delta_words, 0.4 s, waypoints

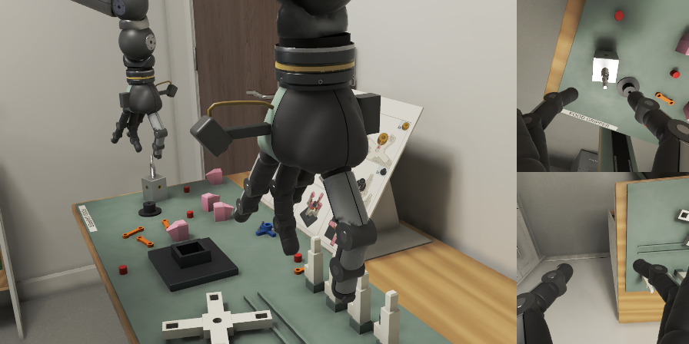R 39 220 423, 0 100 0, -43 0 90, 68, tips 0 -44 145, 23 100 132, 0 42 147, -23 100 132. L -261 344 1211, -1 100 1, 71 1 -70, 56, tips 0 38 145, 23 -103 129, 0 -36 147, -23 -98 133. Base. Camera 479, -1 32 95, 100 4 0

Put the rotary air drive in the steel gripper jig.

R right 0 tipaway 0 open 1t500500500i500504496m500500500r500504496 L right 5 down 78 away 3 tipaway 0 close 1t500500500i500500500m500500500r500495495 B500500500
